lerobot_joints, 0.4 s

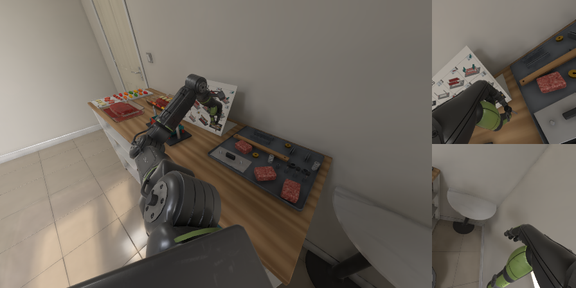R joints 155 72 -91 123 -68 107 -126, 279 -285 366, 0 0 -100, 100 0 0, 96, tips 15 -12 123, 21 106 124, 4 106 125, -13 107 122, -28 104 102. L joints 134 116 -96 95 66 -89 8, 254 686 152, -1 0 -100, -81 -59 1, 1, tips 15 -36 124, 17 -59 125, 6 -45 63, -10 -42 56, -22 -42 51. Torso joints 394. Base. Head 71 37. Camera 47 83 497, 26 75 -61, 94 -33 0
{"right_j1.pos": 155.4, "right_j2.pos": 72.0, "right_j3.pos": -90.7, "right_j4.pos": 122.6, "right_j5.pos": -67.7, "right_j6.pos": 107.1, "right_j7.pos": -126.1, "right_grip.pos": 100, "right_thumb_x.pos": 15.0, "right_thumb_y.pos": -12.0, "right_thumb_z.pos": 123.1, "right_index_x.pos": 21.1, "right_index_y.pos": 105.6, "right_index_z.pos": 124.2, "right_middle_x.pos": 4.0, "right_middle_y.pos": 106.3, "right_middle_z.pos": 125.3, "right_ring_x.pos": -12.5, "right_ring_y.pos": 106.7, "right_ring_z.pos": 121.6, "right_little_x.pos": -28.1, "right_little_y.pos": 104.4, "right_little_z.pos": 102.2, "left_j1.pos": 134.2, "left_j2.pos": 116.3, "left_j3.pos": -95.7, "left_j4.pos": 95.0, "left_j5.pos": 65.6, "left_j6.pos": -88.9, "left_j7.pos": 7.9, "left_grip.pos": 1, "left_thumb_x.pos": 15.1, "left_thumb_y.pos": -36.3, "left_thumb_z.pos": 123.7, "left_index_x.pos": 16.6, "left_index_y.pos": -59.3, "left_index_z.pos": 124.9, "left_middle_x.pos": 6.4, "left_middle_y.pos": -44.9, "left_middle_z.pos": 62.6, "left_ring_x.pos": -10.4, "left_ring_y.pos": -42.2, "left_ring_z.pos": 56.1, "left_little_x.pos": -22.0, "left_little_y.pos": -41.5, "left_little_z.pos": 51.2, "t1.pos": 394.4, "forward.pos": 0.0, "left.pos": 0.0, "turn_left.pos": 0.0, "pan.pos": 70.9, "tilt.pos": 37.2}

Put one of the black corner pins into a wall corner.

{"right_j1.pos": 155.4, "right_j2.pos": 72.0, "right_j3.pos": -90.7, "right_j4.pos": 122.6, "right_j5.pos": -67.7, "right_j6.pos": 107.1, "right_j7.pos": -126.1, "right_grip.pos": 100, "right_thumb_x.pos": 14.9, "right_thumb_y.pos": -12.0, "right_thumb_z.pos": 123.1, "right_index_x.pos": 21.1, "right_index_y.pos": 105.6, "right_index_z.pos": 124.3, "right_middle_x.pos": 3.9, "right_middle_y.pos": 106.3, "right_middle_z.pos": 125.3, "right_ring_x.pos": -12.6, "right_ring_y.pos": 106.7, "right_ring_z.pos": 121.6, "right_little_x.pos": -28.2, "right_little_y.pos": 104.3, "right_little_z.pos": 102.2, "left_j1.pos": 133.2, "left_j2.pos": 113.4, "left_j3.pos": -84.8, "left_j4.pos": 70.3, "left_j5.pos": 69.1, "left_j6.pos": -90.6, "left_j7.pos": -22.5, "left_grip.pos": 0, "left_thumb_x.pos": 17.0, "left_thumb_y.pos": -51.9, "left_thumb_z.pos": 117.9, "left_index_x.pos": 18.7, "left_index_y.pos": -44.3, "left_index_z.pos": 119.0, "left_middle_x.pos": 6.4, "left_middle_y.pos": -44.9, "left_middle_z.pos": 62.5, "left_ring_x.pos": -10.7, "left_ring_y.pos": -42.4, "left_ring_z.pos": 55.9, "left_little_x.pos": -21.3, "left_little_y.pos": -40.8, "left_little_z.pos": 51.7, "t1.pos": 394.5, "forward.pos": 0.0, "left.pos": 0.0, "turn_left.pos": 0.0, "pan.pos": 70.8, "tilt.pos": 37.2}
